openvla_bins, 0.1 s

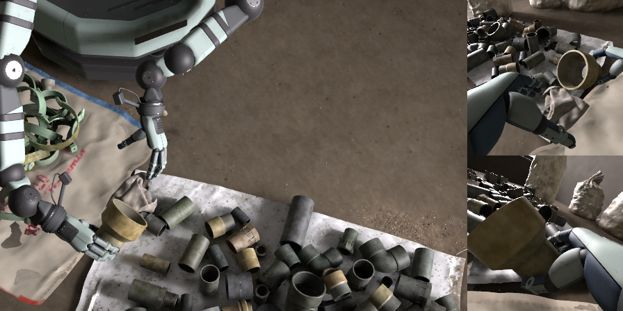R -288 192 1621, 54 29 79, 59 53 -60, 61, tips 13 4 105, 17 77 105, 3 78 105, -10 71 102. L -225 12 1651, -58 68 44, -69 -70 18, 81, tips 13 10 103, 18 -89 104, 4 -90 105, -10 -90 102. Camera 1555, 7 -50 -86

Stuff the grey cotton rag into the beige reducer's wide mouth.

128 128 128 128 128 128 145 128 128 128 128 128 128 128 128 128 128 128 128 128 132 131 131 136 121 255 128 128 128 128 128 128 128 128 128 128 128 128
